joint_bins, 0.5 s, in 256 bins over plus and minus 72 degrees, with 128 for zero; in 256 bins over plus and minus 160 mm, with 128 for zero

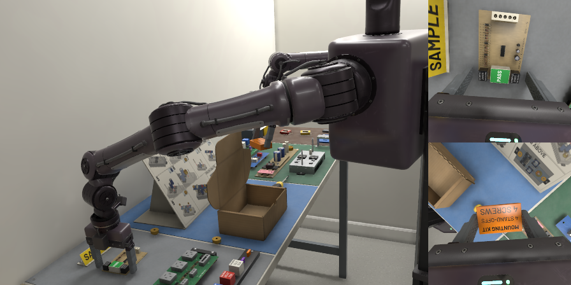R joints 88 54 -89 92 -73 7 64, 548 -220 182, 13 28 -95, 91 -42 0, 74. L joints 80 43 -109 47 -63 16 27, 576 426 18, 2 -7 -100, -95 -33 0, 95. Torso joints 844. Base. Camera -284 968 616, 64 -72 -28, -76 -64 -8

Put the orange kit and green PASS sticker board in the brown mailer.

128 128 128 128 128 128 128 166 128 128 128 128 128 128 128 192 128 128 128 128
